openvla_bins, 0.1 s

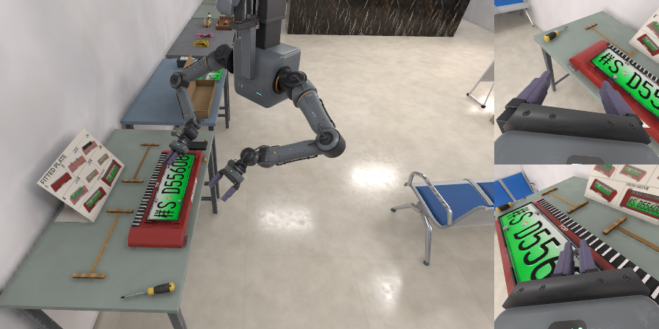R -432 -15 1528, -53 79 -30, -82 -40 41, 15. L -130 119 1240, -67 74 -5, -62 -52 59, 94. Base. Camera 1100, 1 -76 -66

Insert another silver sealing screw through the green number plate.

128 129 129 128 128 128 1 128 128 128 128 128 128 255 128 128 128
